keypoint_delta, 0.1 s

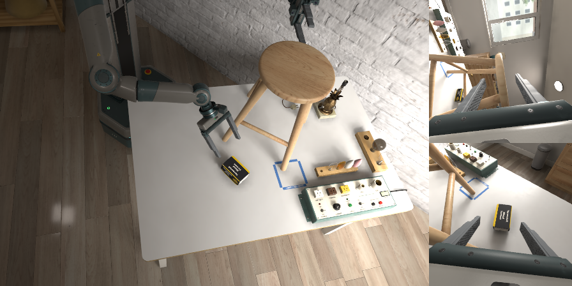R 202 1118 611, 52 76 -39, -69 10 -72, 108. L 491 841 1004, 6 0 -100, 0 -100 0, 80. Camera 2016, 11 87 48, 99 -13 0

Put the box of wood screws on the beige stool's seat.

R518550496485517491484492490 L500500500
